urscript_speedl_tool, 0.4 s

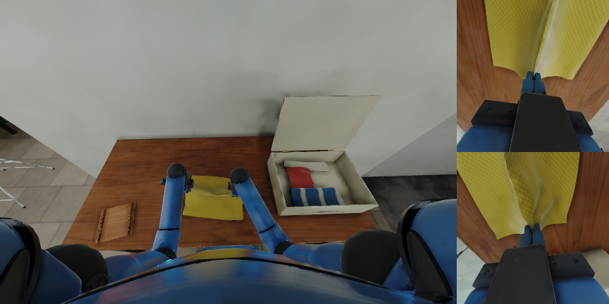R 43 789 313, -1 100 8, 8 -8 99, 6. L -219 789 335, 0 100 8, -8 8 -99, 5. Base. Camera 873, 0 80 60, 100 0 0

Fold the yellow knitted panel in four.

speedl(in_tool([-0.004, -0.004, -0.108, -0.21, 0.03, 0.10]), a=5) # right
rq_move(241) # right
speedl(in_tool([0.005, -0.023, -0.108, 0.20, -0.03, 0.09]), a=5) # left
rq_move(243) # left
set_base([0.000, 0.000, 0.000])
